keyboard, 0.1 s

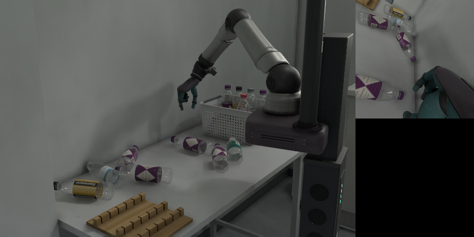R 35 515 1895, -1 100 0, -88 -1 -48, 27, tips 15 17 124, 15 76 125, 6 43 74, -10 40 66, -22 39 60. Base. Camera 1453, -1 29 96, 100 2 0

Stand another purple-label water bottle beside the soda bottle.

> a9 f12 s4 q4
